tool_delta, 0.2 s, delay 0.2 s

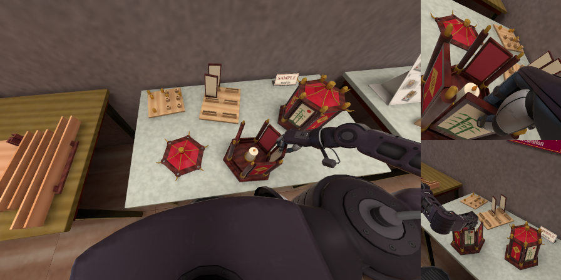R 276 491 220, -2 100 -4, -82 1 58, 5, tips 12 28 105, 21 44 106, 6 47 105, -9 35 49, -18 34 45. Base. Camera 692, 0 88 47, 100 0 0

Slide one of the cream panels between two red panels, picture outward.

R500500509500500500495t503511497i499496499m500496498r500500500l500500500 B500500500
